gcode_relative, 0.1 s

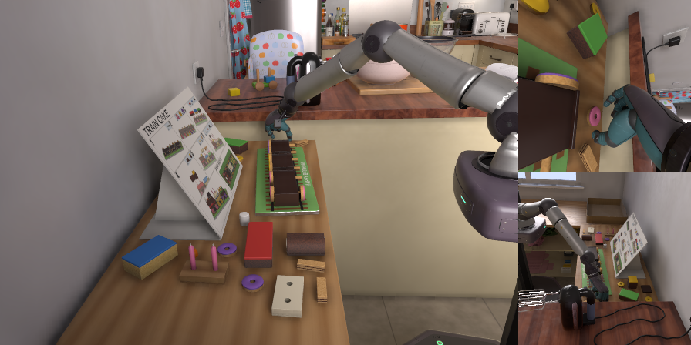R 655 -485 29, -16 -47 -87, 94 -33 0, 36, tips 15 12 124, 15 83 126, 6 43 74, -10 40 66, -21 39 60. Base. Camera 355 858 494, 26 -88 -40, -96 -26 -4

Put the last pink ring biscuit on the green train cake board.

G91 G1 X-0.3 Y-0.3 Z-3.7 A0.0 B0.0 C0.0 S30.5
M100 (index) 0.0 -1.6 0.0
